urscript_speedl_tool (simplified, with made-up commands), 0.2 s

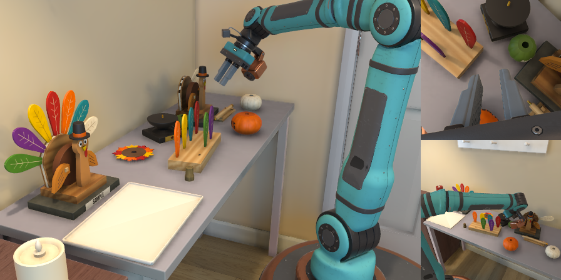R 42 362 1447, -55 82 -17, -56 -21 80, 22. Base. Camera 556, 1 37 93, 100 -2 0

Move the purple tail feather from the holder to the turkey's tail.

speedl(in_tool([0.119, -0.091, 0.067, 0.60, -0.25, -0.75]), a=5)
rq_move(204)
set_base([0.000, 0.000, 0.00])
